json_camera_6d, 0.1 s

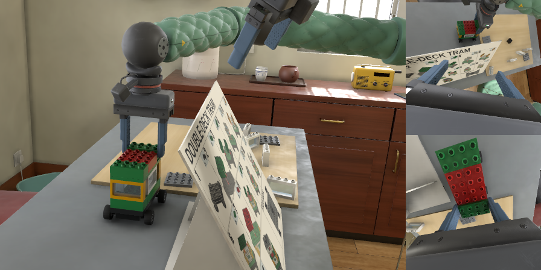R -120 28 968, -5 95 30, -98 -11 16, 63. L 83 -134 744, -37 70 62, 55 -37 75, 110. Base. Camera 440, 5 -95 -30
{"right": {"position": [-0.120, 0.028, 0.968], "rotation": [-0.189, 0.286, -0.940, -0.980, -0.107, 0.165], "gripper": 0.063}, "left": {"position": [0.083, -0.134, 0.744], "rotation": [-0.753, -0.612, 0.244, 0.547, -0.374, 0.749], "gripper": 0.110}, "base": [0.000, 0.000, 0.000]}

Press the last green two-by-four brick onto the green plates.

{"right": {"position": [-0.121, 0.032, 0.970], "rotation": [-0.190, 0.289, -0.938, -0.980, -0.106, 0.166], "gripper": 0.051}, "left": {"position": [0.082, -0.133, 0.744], "rotation": [-0.753, -0.611, 0.244, 0.547, -0.374, 0.749], "gripper": 0.110}, "base": [0.000, 0.000, 0.000]}
